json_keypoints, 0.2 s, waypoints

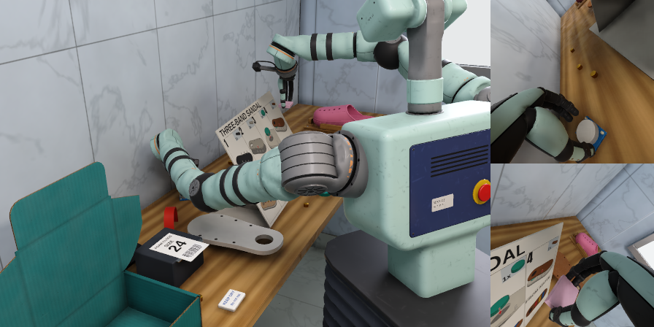R 649 -27 268, 0 0 -100, 75 -66 0, 41, tips 13 11 105, 20 64 105, 6 64 105. L 685 302 36, 0 0 -100, -86 52 0, 43, tips 13 -12 105, 20 -67 106, 6 -68 106. Base. Camera -626 674 695, 84 -37 -40, -41 -91 -2
{"right": {"points": [649.6, -27.8, 388.2, 626.6, -7.2, 268.3, 672.3, -47.7, 268.2], "thumb": [13.2, 10.6, 104.6], "index": [20.0, 64.5, 105.4], "middle": [5.7, 64.0, 105.3]}, "left": {"points": [684.7, 302.0, 155.5, 657.8, 318.0, 35.5, 711.9, 285.4, 35.6], "thumb": [13.0, -11.6, 104.9], "index": [20.2, -67.1, 105.6], "middle": [5.7, -67.5, 105.6]}, "base": [0.0, 0.0, 0.000]}

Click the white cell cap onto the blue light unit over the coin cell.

{"right": {"points": [649.6, -27.6, 388.1, 632.1, -11.8, 268.2, 666.9, -42.7, 268.0], "thumb": [13.2, 21.4, 103.6], "index": [19.1, 60.8, 105.1], "middle": [5.2, 58.1, 104.0]}, "left": {"points": [684.7, 301.5, 152.7, 657.5, 317.6, 32.6, 712.0, 284.9, 32.8], "thumb": [13.2, -11.2, 104.9], "index": [20.2, -67.3, 105.5], "middle": [5.7, -67.6, 105.6]}, "base": [0.0, 0.2, 0.000]}
